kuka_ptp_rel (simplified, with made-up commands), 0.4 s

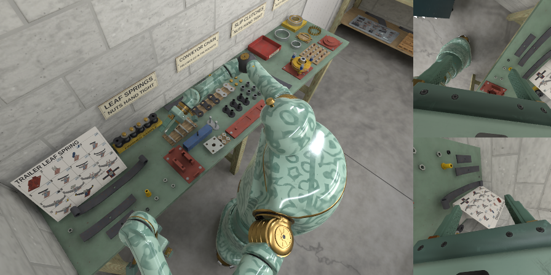R joints 92 56 -109 101 -29 17 2, 537 -147 312, 45 80 -41, 6 43 90, 84. L joints 122 69 -101 115 -117 125 -102, 381 336 428, 0 -1 -100, 97 -26 0, 110. Torso joints 433. Base. Camera 189 413 1268, 13 -51 -85, -97 -26 0

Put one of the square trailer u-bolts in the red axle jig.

R: PTP_REL {A1 0.03, A2 -4.70, A3 -3.20, A4 -5.70, A5 31.71, A6 -27.34, A7 30.46}
L: PTP_REL {A1 0.09, A2 0.01, A3 0.01, A4 0.01, A5 0.00, A6 0.09, A7 -0.04}
